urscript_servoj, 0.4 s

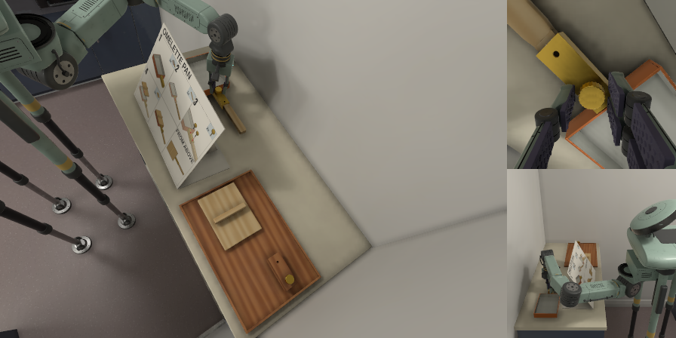R joints -29 101 84 102 78 94 64, 683 -193 56, 1 1 -100, -67 74 0, 32. Torso joints 603. Base. Camera 255 -758 824, 39 25 -89, 78 -60 17
servoj([-0.5099, 1.7657, 1.4688, 1.7877, 1.3654, 1.6320, 1.1126])
rq_move(187)
set_torso([0.603])
set_base([0.000, 0.000, 0.0000])

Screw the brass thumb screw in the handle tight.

servoj([-0.5173, 1.8314, 1.5207, 1.7864, 1.3076, 1.5641, 0.1989])
set_base([0.000, 0.000, 0.0001])
